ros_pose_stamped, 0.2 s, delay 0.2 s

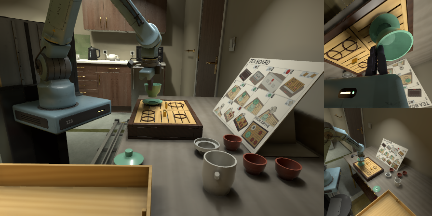R 461 141 957, -5 18 -98, -24 95 19, 3. Base. Camera 855 -548 1098, -42 86 -28, 89 45 3
pose: {position: {x: 0.4606, y: 0.1413, z: 0.9572}, orientation: {x: 0.121, y: -0.988, z: -0.094, w: 0.014}}
gripper: {position: 0.0026}
base: {forward: 0.0000, left: 0.0000, turn_left: 0.000}

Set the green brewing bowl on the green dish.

pose: {position: {x: 0.4592, y: 0.1428, z: 0.9340}, orientation: {x: 0.122, y: -0.988, z: -0.096, w: 0.012}}
gripper: {position: 0.0000}
base: {forward: -0.0001, left: 0.0001, turn_left: 0.000}
